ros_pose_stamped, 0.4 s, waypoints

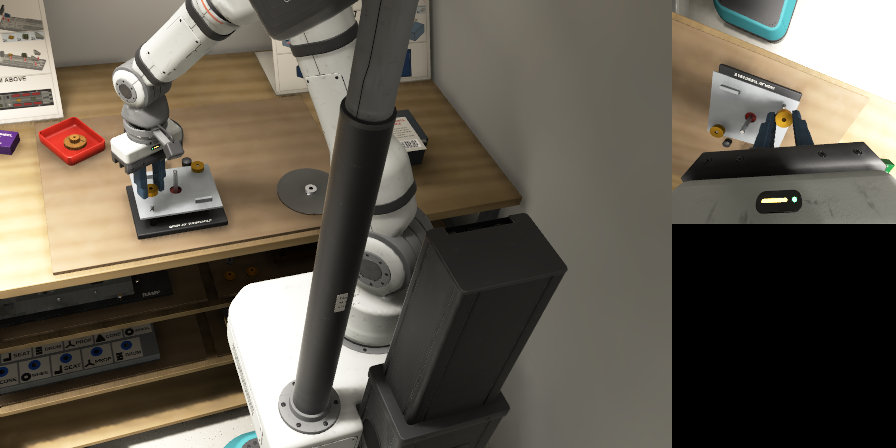R 398 292 117, -1 0 -100, -43 90 0, 23. Base. Camera -541 402 981, 63 -33 -70, -34 -93 13
pose: {position: {x: 0.3984, y: 0.2924, z: 0.1170}, orientation: {x: 0.223, y: -0.975, z: 0.000, w: 0.003}}
gripper: {position: 0.0231}
base: {forward: 0.0000, left: 0.0000, turn_left: 0.000}

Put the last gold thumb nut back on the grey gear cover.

pose: {position: {x: 0.3981, y: 0.2926, z: 0.0855}, orientation: {x: 0.223, y: -0.975, z: 0.000, w: 0.004}}
gripper: {position: 0.0000}
base: {forward: 0.0002, left: 0.0000, turn_left: 0.000}
